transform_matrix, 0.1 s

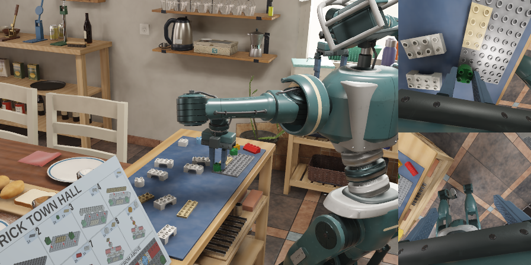R 322 -142 317, 0 0 -100, 0 -100 0, 110. L 319 325 36, 0 -1 -100, -78 -62 0, 30. Base. Camera -1014 1104 722, 83 -44 -35, -46 -89 2
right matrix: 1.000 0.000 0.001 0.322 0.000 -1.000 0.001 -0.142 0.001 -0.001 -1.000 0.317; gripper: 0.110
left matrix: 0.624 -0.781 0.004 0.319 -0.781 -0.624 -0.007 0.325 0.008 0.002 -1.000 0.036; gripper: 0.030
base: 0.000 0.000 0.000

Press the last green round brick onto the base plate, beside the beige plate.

right matrix: 1.000 0.000 0.000 0.323 0.000 -1.000 0.000 -0.141 0.000 0.000 -1.000 0.317
left matrix: 0.631 -0.776 -0.004 0.320 -0.776 -0.631 -0.005 0.326 0.001 0.006 -1.000 0.038; gripper: 0.045
